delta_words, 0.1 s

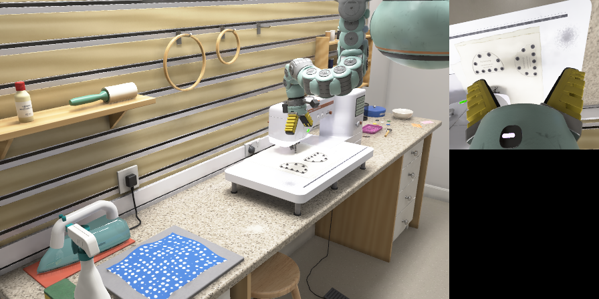R 270 473 1514, 13 99 -11, -66 0 -75, 87. Camera 724, -1 34 94, 100 2 0

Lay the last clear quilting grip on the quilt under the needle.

done
